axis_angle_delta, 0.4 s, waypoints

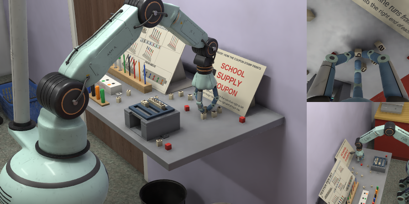R 584 70 26, 0 0 -100, -4 -100 0, 19, tips 0 -17 146, 16 10 146, -14 8 146. Base. Camera -531 -1244 868, 50 75 -43, 82 -57 -4

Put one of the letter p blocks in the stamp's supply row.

position: -0.2 0.0 1.2; rotation: -0.31 -0.07 0.95 0.8; gripper: 0.0; thumb: 0.0 1.3 -0.6; index: -1.5 -1.2 -0.8; middle: 1.3 -0.8 -0.8
base: 0.0 0.0 0.0
